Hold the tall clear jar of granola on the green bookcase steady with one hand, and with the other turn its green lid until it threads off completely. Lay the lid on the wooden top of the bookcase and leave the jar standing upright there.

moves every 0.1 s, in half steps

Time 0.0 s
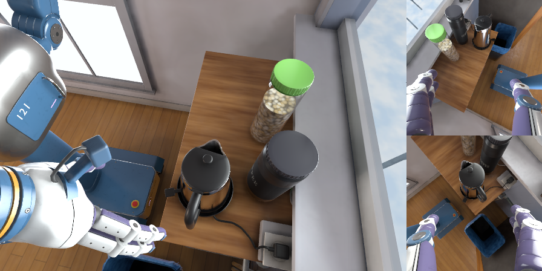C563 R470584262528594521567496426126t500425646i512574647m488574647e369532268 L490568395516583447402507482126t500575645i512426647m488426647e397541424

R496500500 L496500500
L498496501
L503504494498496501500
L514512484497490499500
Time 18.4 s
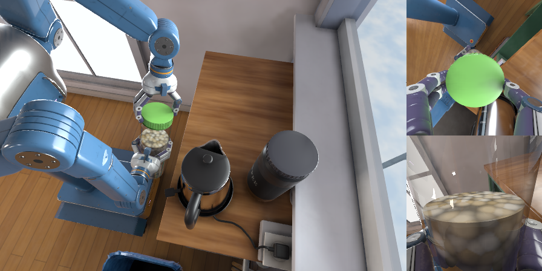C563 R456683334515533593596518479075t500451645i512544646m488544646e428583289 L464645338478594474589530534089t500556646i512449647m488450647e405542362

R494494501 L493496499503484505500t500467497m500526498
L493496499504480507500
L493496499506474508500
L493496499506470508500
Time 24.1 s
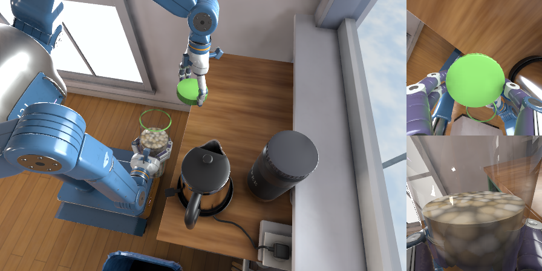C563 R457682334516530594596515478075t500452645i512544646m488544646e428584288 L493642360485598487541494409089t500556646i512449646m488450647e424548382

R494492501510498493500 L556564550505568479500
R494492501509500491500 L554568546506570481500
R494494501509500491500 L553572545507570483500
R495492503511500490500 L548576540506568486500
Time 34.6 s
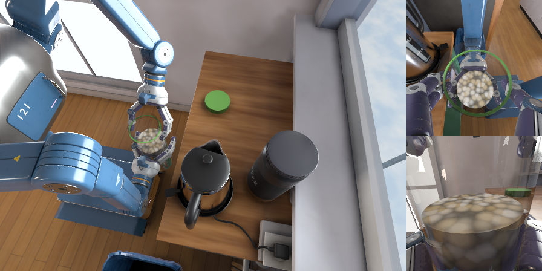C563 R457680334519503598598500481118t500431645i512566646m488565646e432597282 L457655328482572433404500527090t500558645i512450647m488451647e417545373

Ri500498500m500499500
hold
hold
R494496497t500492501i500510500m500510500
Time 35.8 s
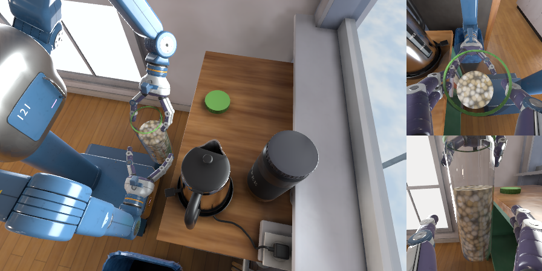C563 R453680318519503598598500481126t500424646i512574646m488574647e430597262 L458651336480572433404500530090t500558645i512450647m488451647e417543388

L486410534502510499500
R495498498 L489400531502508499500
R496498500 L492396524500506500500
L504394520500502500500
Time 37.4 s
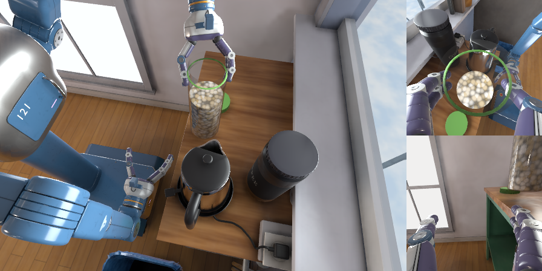C563 R453680317519503598598500481126t500424646i512574646m488574647e430596261 L503609342511572431401499484090t500558645i512450647m488451647e416542396

L590494500499470498500
L587492502499470498500
L585490503501470497500
L586488505501470497500
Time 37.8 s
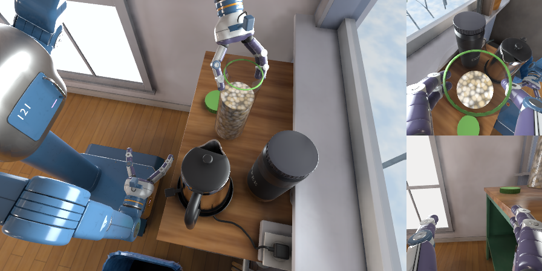C563 R453680317519503598598500481126t500424646i512574646m488574647e430596261 L527610342526572436408499461090t500558645i512450647m488451647e427550391

L586486505499468498500
L575496506500468500500
L564508509501466502500
L545512508501466502500
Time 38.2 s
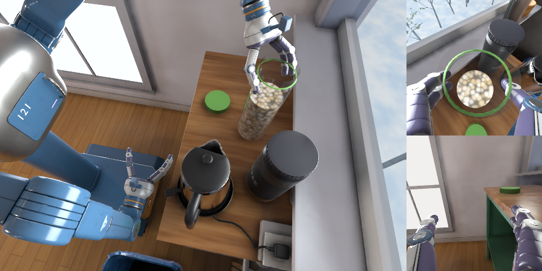C563 R453680317519503598598500481126t500424646i512574646m488574647e430596261 L544610343537573443417498444090t500558645i512450647m488451647e437562386

L526510507500470500500
L505514504500476500500
L492520502500480500500
L483522502500486500500
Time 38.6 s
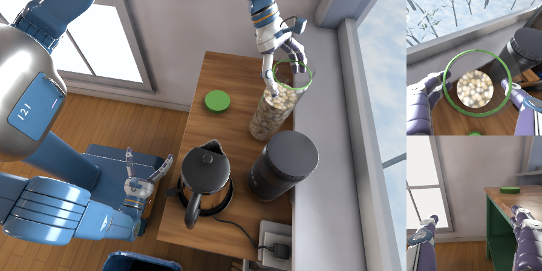C563 R453680317519503598598500481126t500424646i512574646m488574647e430596261 L554612344550573453432499427090t500558645i512450647m488451647e439565384

L479524502501492502500
L477522503
hold
L476512501
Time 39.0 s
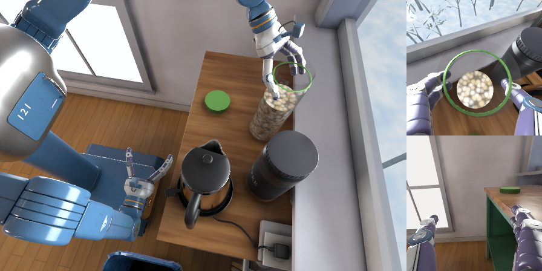C563 R454680317519503598598500481126t500424646i512574646m488574647e430597261 L555614344552572455435500424090t500558645i512450647m488451647e438564383

hold
hold
hold
hold
R492496502
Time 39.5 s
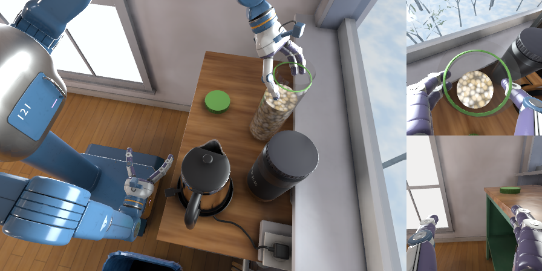C563 R453680317519503598598500481126t500424646i512574646m488574647e430597261 L555614344552572455435500424090t500558645i512450647m488451647e438564383

L475512504
hold
hold
L476512501
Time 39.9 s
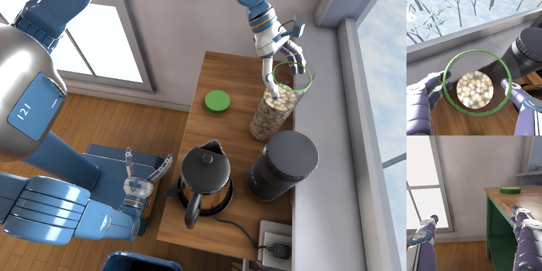C563 R453680317519503598598500481126t500424646i512574646m488574647e430596261 L555614344552572455435500424090t500558645i512450647m488451647e438563383

hold
L476518501
L477524503
L479524502499500503500
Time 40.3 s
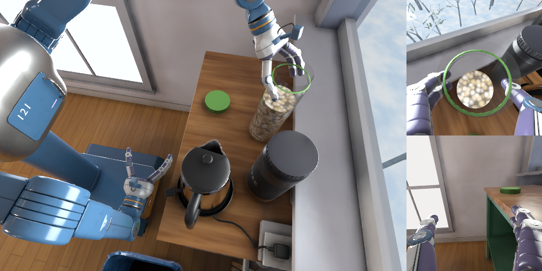C563 R453680317519503598598500481126t500424646i512574646m488574647e430596261 L554615344552573455435500424090t500558645i512450647m488451647e438564383

L479524502
L479520502
L479516502
L479512502
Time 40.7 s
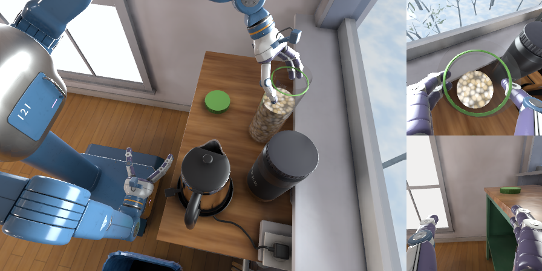C563 R453680317519503598598500481126t500424646i512574646m488574647e430596261 L555618344552572455435500424090t500558645i512450647m488451647e439564383

L478516500t500475500i500523498m500523498
Lt500491501i500508500m500508500
L480516501t500501500i500499500m500499500
Lt500503500i500497500m500497500
Lt500504500i500495500m500495500
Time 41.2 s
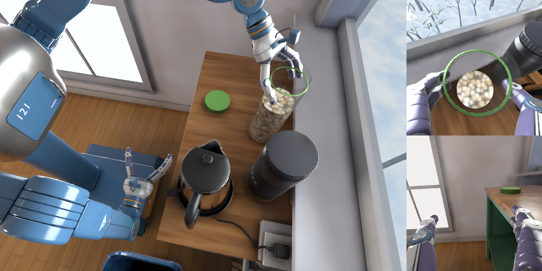C563 R453680317519503598598500481126t500424646i512574646m488574647e430596261 L554618344553572455435500424095t500561645i512448647m488449646e439564383

Lt500508500i500488500m500487500
hold
Lt500502500i500493500m500492500
Lt500497501m500498500
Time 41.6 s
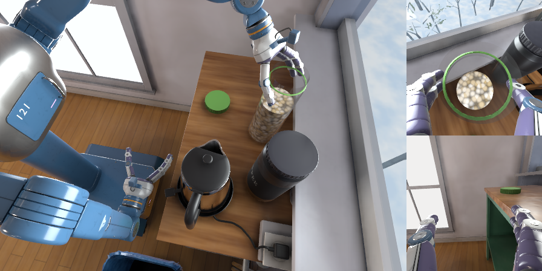C563 R453680317519503598598500481126t500424646i512574646m488574647e430596261 L554618344552572455435500424113t500568645i512438647m488438647e439564383

Lt500495500
Lt500502500i500495500m500495500
L480506504t500510500i500490500m500490500
L476494510t500510500i500490500m500490500
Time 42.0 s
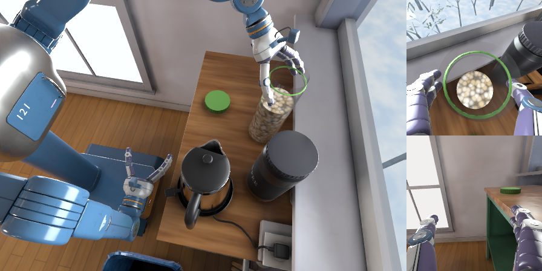C563 R453680317519503598598500481126t500424646i512574646m488574647e430596261 L554617344552572455435500424124t500571646i512431647m488430647e438564383

L467478519500500500500t500507500i500493500m500493500
R496498500 L459464526
L451450535
L444444540
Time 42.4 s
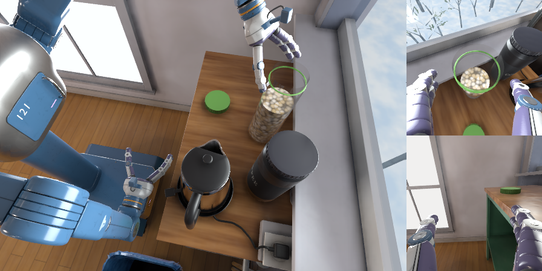C563 R453680317519503598598500481126t500424646i512574646m488574647e429596261 L547608350553572455435500424126t500575645i512426647m488426647e432555387

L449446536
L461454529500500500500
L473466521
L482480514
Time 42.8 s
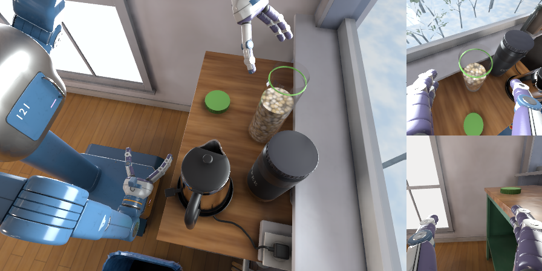C563 R453679317519503598598500481126t500424646i512574646m488574647e430596261 L540599356553572454435500424126t500575645i512426647m488426647e424548393

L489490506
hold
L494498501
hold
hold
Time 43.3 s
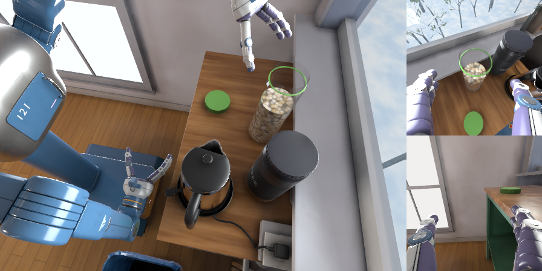C563 R453679317519503598598500481126t500424646i512574646m488574647e429596261 L539599356552572455435500424126t500575645i512426647m488426647e423547393

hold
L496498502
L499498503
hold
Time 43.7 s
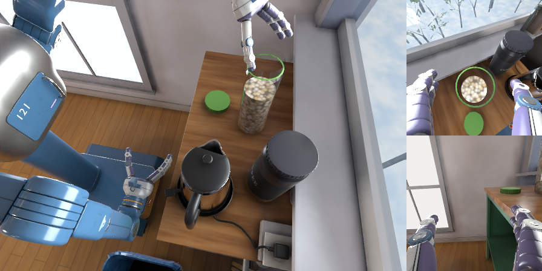C563 R453679317519503598598500481126t500424646i512574646m488574647e429596261 L540599356552572455435500424126t500575645i512426647m488426647e424548393

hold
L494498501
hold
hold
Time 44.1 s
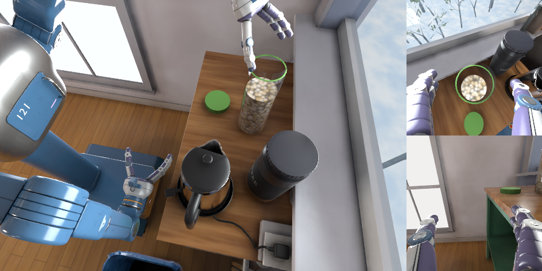C563 R453679317519503598598500481126t500424646i512574646m488574647e429596261 L540599356552572454435500424126t500575645i512426647m488426647e424548393

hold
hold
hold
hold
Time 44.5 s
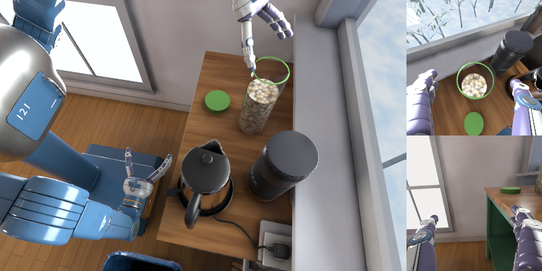C563 R453680317519503598598500481126t500424646i512574646m488574647e429596261 L540599356552572455435500424126t500575645i512426647m488426647e424548393

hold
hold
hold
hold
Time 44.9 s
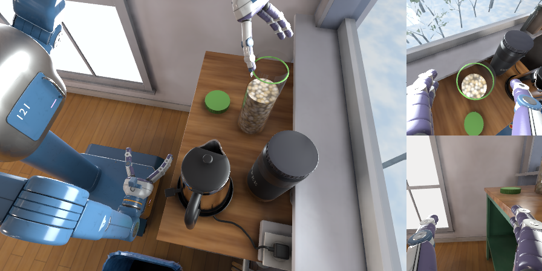C563 R453679317519503598598500481126t500424646i512574646m488574647e429596261 L540599356552572455435500424126t500575645i512426647m488426647e424548393

hold
hold
L494500501
L494508501
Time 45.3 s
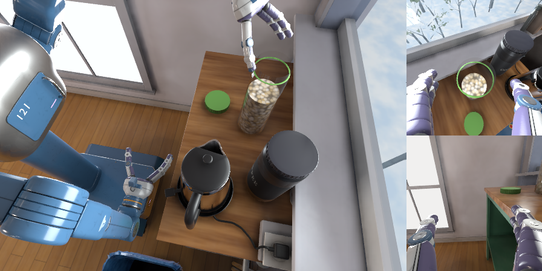C563 R453679317519503598598500481126t500424646i512574646m488574647e429596261 L540599356552572455435500424126t500575645i512426647m488426647e424548393

L496520500t500495500i500505500m500505500
L496542497
L499558494t500495500
L503564492t500496500i500504500m500504500
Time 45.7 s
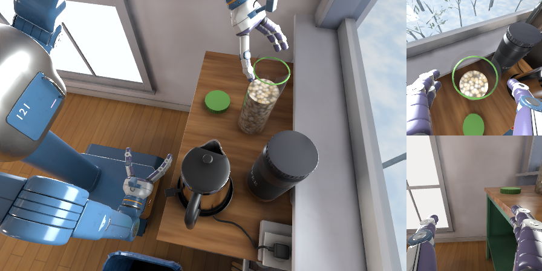C563 R453679317519503598598500481126t500424646i512574646m488574647e429596261 L541609355552572455435500424122t500570646i512431647m488431647e425549393

L506562490t500496500i500504500m500504500
L508544489t500499500i500500499m500501500
L506524490t500493502i500505501m500505501
Lt500499500i500501500m500501500
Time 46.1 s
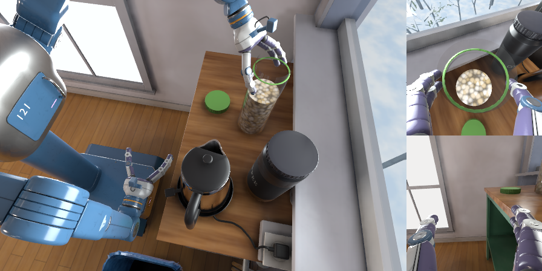C563 R453680317519503598598500481126t500424646i512574646m488574647e429596261 L543618353552572455435500424113t500565647i512435647m488435647e429553391

L495500498t500492502i500507502m500507502
Lt500502499i500499499m500498499
Lt500495501i500505501m500504501
Lt500500499i500501499m500501499
Lt500491499i500510499m500509499
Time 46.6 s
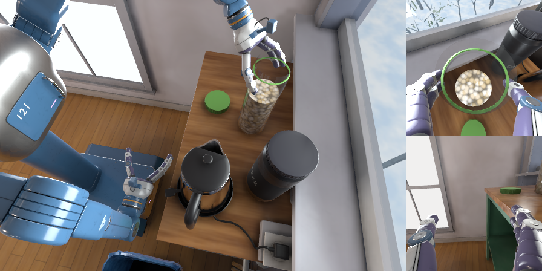C563 R453679317519503598598500481126t500424646i512574646m488574647e429596261 L543618353552572455435500424106t500561647i512439648m488438648e430553390

Lt500492499i500509499m500508499
Lt500491499i500510499m500509499
Lt500502500i500504500m500511500
L495496503i500502500m500501500
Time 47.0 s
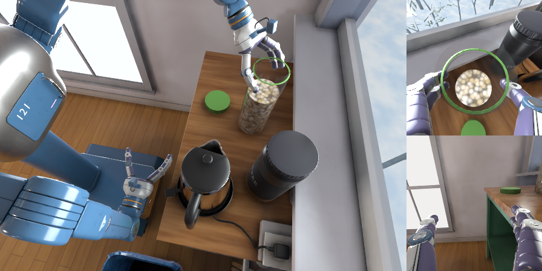C563 R453680317519503598598500481126t500424646i512574646m488574647e429596261 L543618352552572455435500424093t500556646i512446646m488446647e430553390

Lt500489501i500511501m500509501
Lt500474500i500518500m500515500
Lt500467498i500524499m500522499
Lm500522499
